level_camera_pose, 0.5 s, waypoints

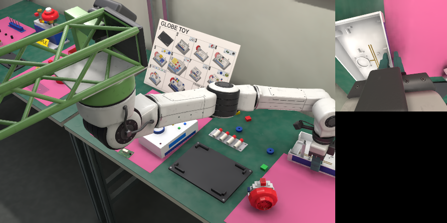R 420 1041 919, -1 100 -1, -56 -2 -83, 17. Base. Camera 1068, -5 64 77, 100 8 0
R605760480499600499444498417017 B500500500

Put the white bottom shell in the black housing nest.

R605760480499600499444498417000
